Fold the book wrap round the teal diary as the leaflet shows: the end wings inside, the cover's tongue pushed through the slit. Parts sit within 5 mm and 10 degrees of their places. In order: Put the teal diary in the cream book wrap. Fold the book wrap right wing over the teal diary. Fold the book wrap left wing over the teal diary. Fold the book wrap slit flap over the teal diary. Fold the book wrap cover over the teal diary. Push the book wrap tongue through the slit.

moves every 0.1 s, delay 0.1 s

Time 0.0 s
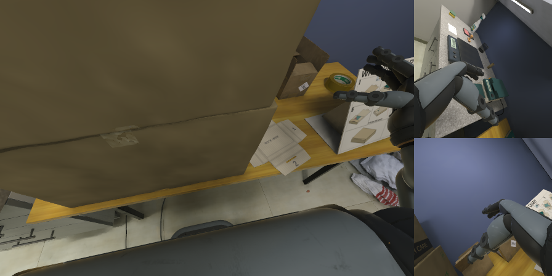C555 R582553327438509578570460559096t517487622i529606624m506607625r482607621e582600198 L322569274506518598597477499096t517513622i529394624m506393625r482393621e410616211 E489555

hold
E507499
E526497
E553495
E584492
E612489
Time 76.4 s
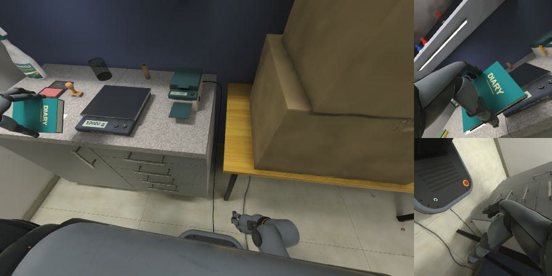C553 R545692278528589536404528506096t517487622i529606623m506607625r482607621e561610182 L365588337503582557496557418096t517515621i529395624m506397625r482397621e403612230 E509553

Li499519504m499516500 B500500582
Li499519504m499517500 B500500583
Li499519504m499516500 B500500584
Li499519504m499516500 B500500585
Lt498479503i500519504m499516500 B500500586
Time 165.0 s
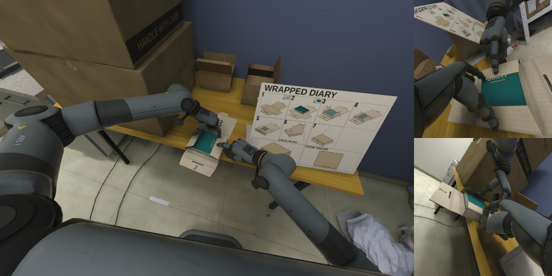C553 R523647336470590532439456566000t535577594i530610621m506541564r487538559e593616226 L501637357502600500400502500069t516519618i527410627m506456575r487460567e406571308 E509553

R501501500 L502502487500515501500i501486498
R500497497499502498500 L501504497499505499500i501487497
R496495492499508499500 L500504501
R494493486499515499500i500496501
R493492484500518499500
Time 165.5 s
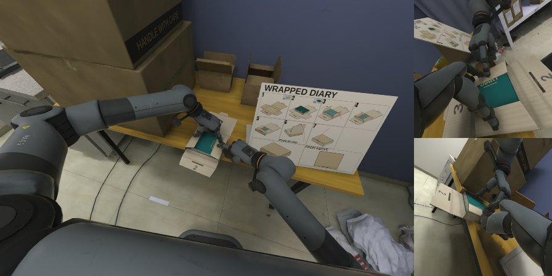C553 R522645333473590533444457571000t535577594i529606622m506541564r487538559e588618222 L501638352501600499402501519074t517518619i529398625m506456575r487460567e408572309 E509553

R494492481500517500500i500502499 Li501496499
R494493470500511500500i501505498 Li500495498
R493496460501505500500
R494504461501503500500i500503499
R495512470501502500500 Li500499500
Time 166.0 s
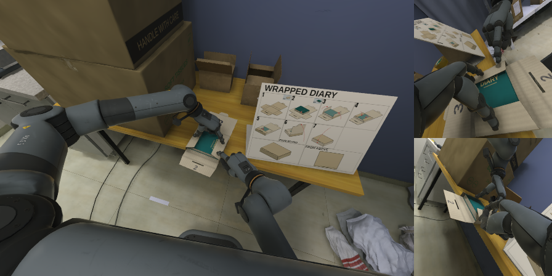C553 R519643317481590538460457581000t535577594i529609621m506541564r487538559e567619199 L501637353501600499402501519076t516518619i529393623m506456575r487460567e408572309 E509553

R497519485
R500521496
R501513500 Li500502501
R501504500
Li500503501
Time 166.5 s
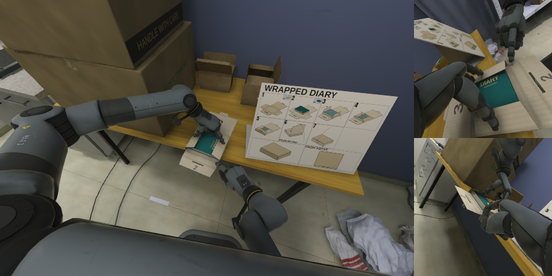C553 R518650311481590539461456581000t535577594i529610621m506541564r487538559e563615189 L501637352501600499402501519077t516518619i529393623m506456575r487460567e408572309 E509553

hold
hold
hold
Li500502500
hold
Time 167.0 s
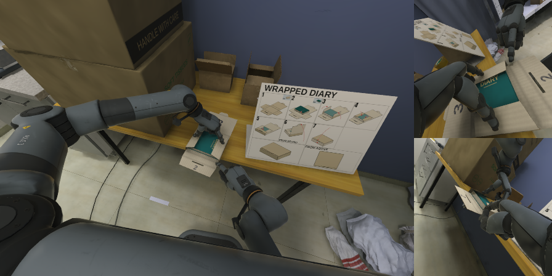C553 R518650311481590539461457581000t535577594i529610621m506541564r487538559e564615189 L501637352501600499402501519076t516518619i529394623m506456575r487460567e408572309 E509553

Lt501499500
hold
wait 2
Li499503501
Li499505502
Li499507502
